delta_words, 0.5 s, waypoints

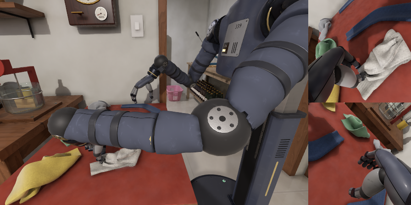R -66 252 717, 0 100 1, -98 0 -20, 66, tips 15 6 124, 21 87 125, 4 87 125, -12 88 121, -27 88 110. L -189 343 386, 0 100 1, 5 1 -100, 0, tips 16 -39 123, 16 -55 125, 7 -45 63, -10 -43 56, -22 -42 51. Base. Camera 1161, -1 35 94, 100 3 0

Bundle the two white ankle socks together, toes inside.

R right 0 open 1t500500500i500500500m500500500r500500500l499501500 L right 7 up 20 away 1t501489496i502511496m500500501r500500500l500500500
